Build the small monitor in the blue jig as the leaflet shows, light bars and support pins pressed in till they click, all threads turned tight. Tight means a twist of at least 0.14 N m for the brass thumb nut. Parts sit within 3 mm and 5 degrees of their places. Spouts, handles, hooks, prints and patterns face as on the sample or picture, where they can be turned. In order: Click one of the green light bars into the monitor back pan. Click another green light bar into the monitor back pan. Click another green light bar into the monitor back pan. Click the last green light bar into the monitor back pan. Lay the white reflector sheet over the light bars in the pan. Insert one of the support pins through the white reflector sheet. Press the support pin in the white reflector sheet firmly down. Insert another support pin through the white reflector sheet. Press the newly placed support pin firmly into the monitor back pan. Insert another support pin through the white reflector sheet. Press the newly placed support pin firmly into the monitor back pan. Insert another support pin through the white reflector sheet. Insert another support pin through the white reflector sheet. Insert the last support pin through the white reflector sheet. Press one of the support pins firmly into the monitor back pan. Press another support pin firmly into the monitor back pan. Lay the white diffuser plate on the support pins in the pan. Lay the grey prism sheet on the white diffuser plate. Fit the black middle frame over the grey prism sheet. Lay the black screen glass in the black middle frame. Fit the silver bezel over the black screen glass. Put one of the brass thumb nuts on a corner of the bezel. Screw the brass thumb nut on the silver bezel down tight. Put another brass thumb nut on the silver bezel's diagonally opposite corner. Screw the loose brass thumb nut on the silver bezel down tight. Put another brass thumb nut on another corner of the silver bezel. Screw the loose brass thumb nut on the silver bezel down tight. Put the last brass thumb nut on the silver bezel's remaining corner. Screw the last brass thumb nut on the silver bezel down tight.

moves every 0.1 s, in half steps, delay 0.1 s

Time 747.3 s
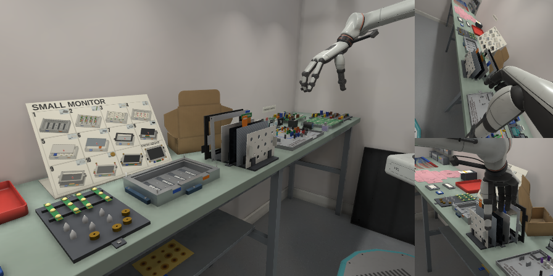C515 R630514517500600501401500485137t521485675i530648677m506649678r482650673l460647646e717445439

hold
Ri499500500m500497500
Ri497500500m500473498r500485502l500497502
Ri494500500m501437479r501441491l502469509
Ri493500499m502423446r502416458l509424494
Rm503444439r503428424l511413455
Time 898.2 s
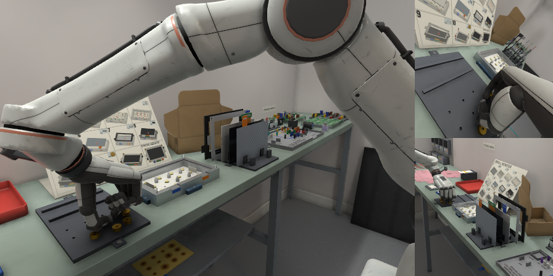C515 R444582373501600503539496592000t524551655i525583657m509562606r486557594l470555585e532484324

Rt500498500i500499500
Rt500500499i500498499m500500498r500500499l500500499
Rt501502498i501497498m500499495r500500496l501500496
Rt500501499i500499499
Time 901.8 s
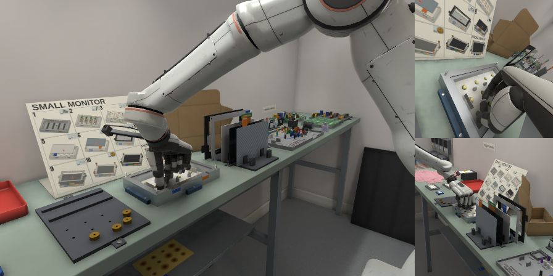C515 R469580418500600504521496598000t524553654i526579656m509564590r486560580l469559573e550474337

R506530499t506530483i506473482r500501499
Rt506532480i507470479
R504526501
hold
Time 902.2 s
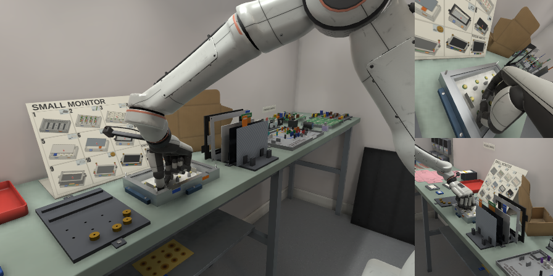C515 R470581418499600504521496598000t524553654i526580656m509564590r486561579l468559572e549474338

Rm500500499
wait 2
R504522501
R504518501t504525486i505476485
R503512500t501509496i501491496
R503506500t500499500i500501500
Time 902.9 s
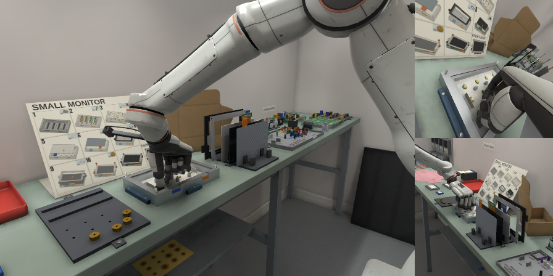C515 R470581418499600503521497598000t524553654i526579656m509564589r486561579l468559572e550474338

R503502500t500498500
R503498500t500498500i500502500
R503490502t500497500i500502500
R502478507t500496500i499503500
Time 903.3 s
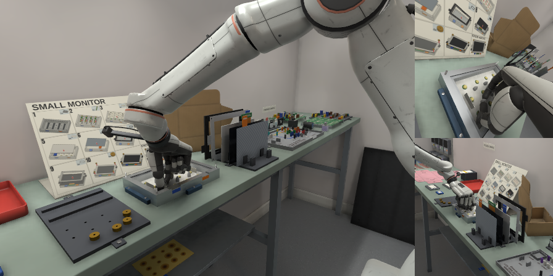C515 R470581418500600504521496598001t523551654i526582656m509564589r486561579l468559572e549474338

R503460522504500501500
R502448538508500499500i500503500m500498507r500499502l500500503
R503440554511500498500t501500501i500502500m500499508r500497509l501497507
R502442561511500498500t501500501m500499508r500498506l501498505
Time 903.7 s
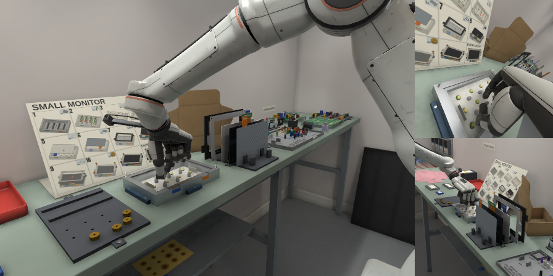C515 R470572425501600508521492597005t523547654i525585656m509563592r486560581l468559574e551473338

R503454550510500497500m500500509r500496506l501498507
R503472530507500498500r500497505l500500504
R502488514m500498505l501500502
R502496504m500500503r500500503l501500502
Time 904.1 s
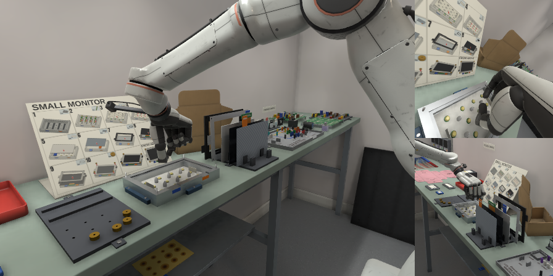C515 R470563434503599513521486597005t524548655i525586656m509562602r486556590l469557582e551474340

Rm500500503r500501502
Rm500501502r500501502
Ri500501501l500499501
Rt517506503i498515508m499500508r500500503
Rt549529498i496547514m498515545r500499523l501497507
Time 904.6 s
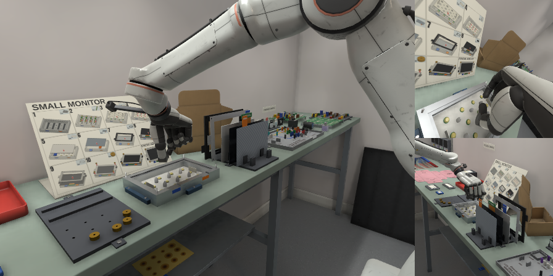C515 R470563435503599514521486597005t524548655i525586656m509562605r486556593l469556583e550474340

Rt564554482i501591498m495577572r495536568l496509540
Rt550571462i508592479m497640540r489610567l482558563
Rt513573450i513565469m499638492r490640526l467606537
Rt490551463i512528479r495608482l476602501
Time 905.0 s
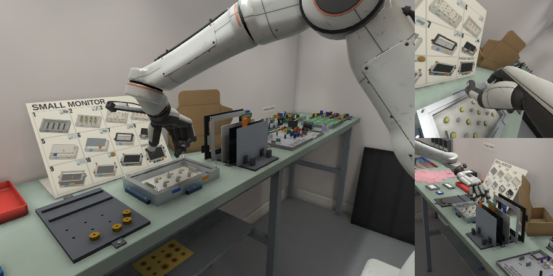C515 R470563435503599514521486597025t583584649i523657667m506603672r484568644l474559610e550474340

Rt486524482i507505495m502516488l493557481
Rt492503500i499489511m500489509r500513488l501520485
Rt496480514i488447536m499434530r501472517l502497502
Rt487460520i487404539m500375502r505405522l510446519
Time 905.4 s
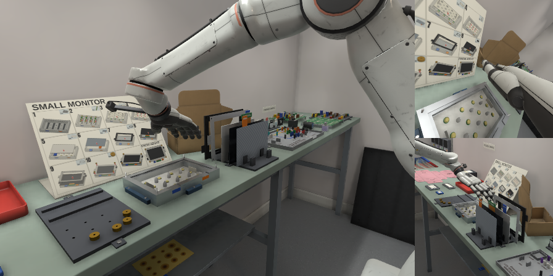C515 R470563435503599514521486597036t583645605i536697644m506708654r476699645l441666629e550474340

Rt471443514i493383521m503370449r509365477l522396495
Rt454436495i499423503m504419434r509394429l523400455
Rt463456491i501468496l508443444
Rt480476493i500495499m501496488l506487464
